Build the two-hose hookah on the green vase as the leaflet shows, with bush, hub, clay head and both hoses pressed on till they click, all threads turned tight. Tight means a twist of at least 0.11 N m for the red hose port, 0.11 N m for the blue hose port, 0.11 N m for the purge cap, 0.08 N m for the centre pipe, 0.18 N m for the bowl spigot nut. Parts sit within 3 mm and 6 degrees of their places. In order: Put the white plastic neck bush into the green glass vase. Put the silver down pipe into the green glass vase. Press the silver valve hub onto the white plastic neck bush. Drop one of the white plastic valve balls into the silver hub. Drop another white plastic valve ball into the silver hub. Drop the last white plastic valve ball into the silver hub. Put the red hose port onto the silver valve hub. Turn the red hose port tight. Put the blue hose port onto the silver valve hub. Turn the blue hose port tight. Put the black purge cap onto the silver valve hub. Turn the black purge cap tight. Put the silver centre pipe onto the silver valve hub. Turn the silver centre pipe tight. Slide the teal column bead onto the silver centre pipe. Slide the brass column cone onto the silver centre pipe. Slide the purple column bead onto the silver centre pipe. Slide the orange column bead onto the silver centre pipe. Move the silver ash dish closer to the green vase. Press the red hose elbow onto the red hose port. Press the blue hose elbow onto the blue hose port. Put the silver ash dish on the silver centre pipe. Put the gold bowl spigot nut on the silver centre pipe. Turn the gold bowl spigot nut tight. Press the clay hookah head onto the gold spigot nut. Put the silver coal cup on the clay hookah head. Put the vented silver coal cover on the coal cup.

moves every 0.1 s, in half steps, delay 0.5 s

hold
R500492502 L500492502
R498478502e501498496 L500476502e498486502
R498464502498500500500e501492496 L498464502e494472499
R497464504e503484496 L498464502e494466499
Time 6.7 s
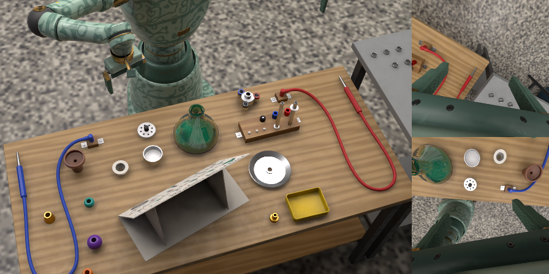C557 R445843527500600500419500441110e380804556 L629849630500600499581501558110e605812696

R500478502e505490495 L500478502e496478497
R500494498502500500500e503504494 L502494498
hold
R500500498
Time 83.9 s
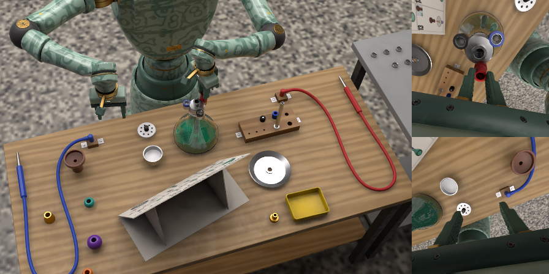C557 R432867511501600500400501490068e368807546 L507870538501600500461500592020e565836576

L498502500500500502508
hold
hold
L500498502500494500500
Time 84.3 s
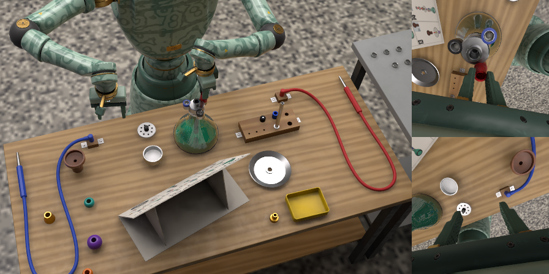C557 R432867511501600500400501490068e368807546 L507870538501600500468500595020e565836576

L500498500500464500500
L500498500500430500500
L500498502498406500500
L500498502498392500500
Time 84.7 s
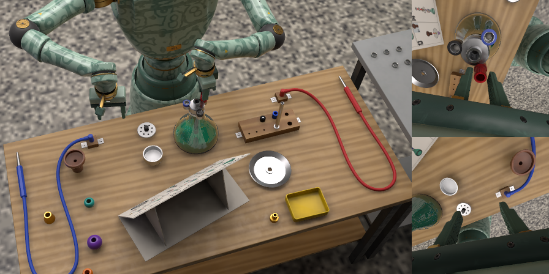C557 R432867511501600500400501490068e368807546 L507871538500600500468500595028e565837576

L500498502500388500500
L500498500500386500500
L500498500498386500500e506466499
L500498502498386500500
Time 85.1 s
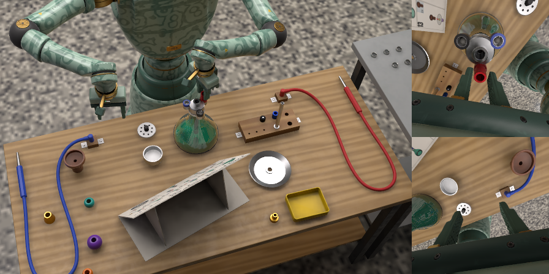C557 R432867511501600500400501490068e368807546 L507871538500600500435500576028e566833576

L500500502498386500500
L500500500498386500500
L500498500498388500500
L500498502500388500500
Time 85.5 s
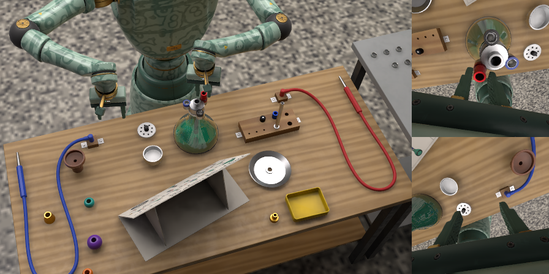C557 R432867511501600500400501490068e368807546 L507870538500600500401500489028e569822575

L500498502500386502500
L500498500498386500500
L500498502498386500500
L500498502498386500500
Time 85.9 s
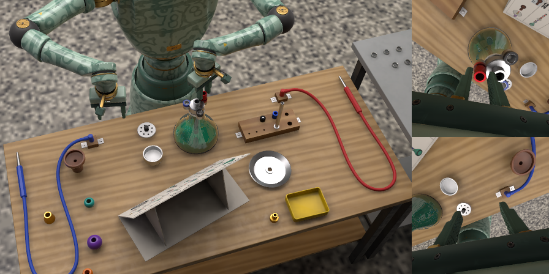C557 R432867511501600500400501490068e368807546 L507871538500600500445500416028e569813575

L500498500500386502500
L500498500500386502500
L500498502498386500500
L500498502498386500500
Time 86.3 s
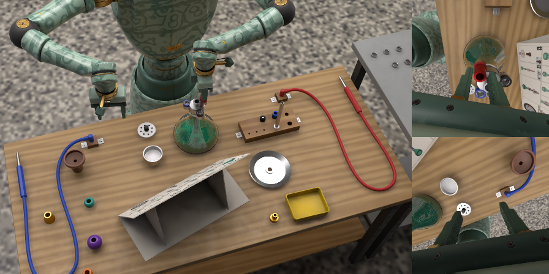C557 R432867511501600500400501490068e368807546 L507871538500600499530500405028e568804575

L500498502500386500500
L502498500500386500500
L500498500498386500500
L500498502498388500500
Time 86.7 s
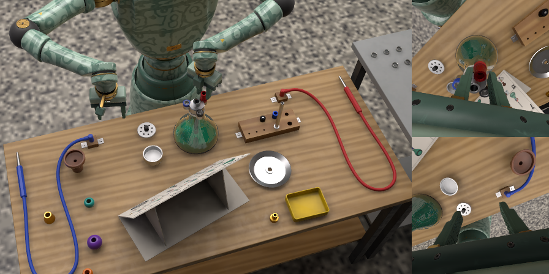C557 R432867511501600500400501490068e368807546 L507871538500600499593500462028e566795576

L500498502500400500500
L500498502500416502500
L500498500498452500500
L500498502500486500494
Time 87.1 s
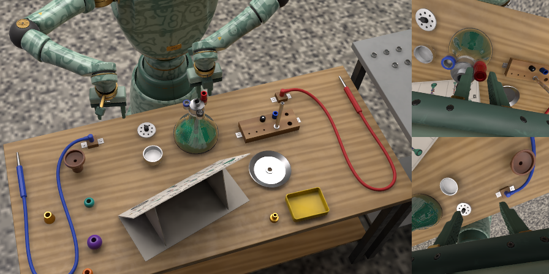C557 R432867511501600500400501490068e368807546 L507871538500600500588500548028e561786577

hold
L500500500500500500494
hold
L500500500498502500494
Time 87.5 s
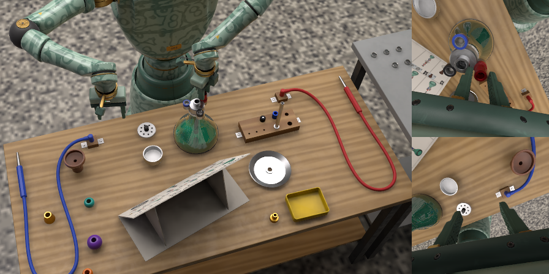C557 R432867511501600500400501490068e368807546 L507871538500600500545500589028e556780578

hold
L500500500500506500500
L500500502500536500500
L500500502500570500500
